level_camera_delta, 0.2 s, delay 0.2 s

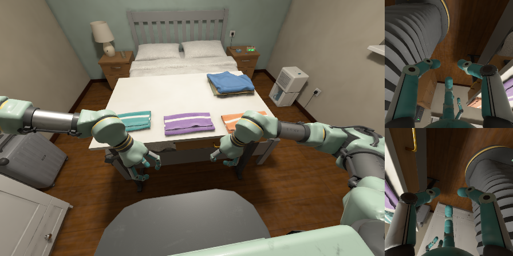R 121 542 315, -24 96 10, -17 6 -98, 41, tips 0 -28 147, 24 14 146, -25 14 146. L -165 518 250, 32 94 -9, -59 27 76, 40, tips 0 28 147, 24 -14 147, -24 -14 147. Base. Head -8 48. Camera 1433, 0 74 67, 100 0 0

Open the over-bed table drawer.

R540524521528484498501i500500500m500500500 L500500500500500500501t500501500i500500500m500500500 B500500500 E500500
